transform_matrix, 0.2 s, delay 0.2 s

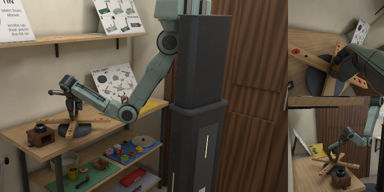R 548 296 916, 1 0 -100, 77 -63 0, 20, tips 17 33 148, 31 67 149, 9 76 151, -13 50 68. Base. Camera -822 856 1504, 75 -59 -30, -61 -79 2
matrix: 0.632 0.775 0.006 0.548 0.775 -0.632 0.004 0.296 0.006 0.002 -1.000 0.916; gripper: 0.020; thumb: 0.017 0.033 0.148; index: 0.031 0.067 0.149; middle: 0.009 0.076 0.151; ring: -0.013 0.050 0.068
base: 0.000 0.000 0.000

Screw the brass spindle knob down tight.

matrix: 0.639 0.769 0.001 0.545 0.769 -0.639 0.001 0.292 0.001 0.000 -1.000 0.917; gripper: 0.024; thumb: 0.017 0.030 0.148; index: 0.031 0.068 0.149; middle: 0.009 0.077 0.151; ring: -0.013 0.050 0.070
base: 0.000 0.000 -0.001
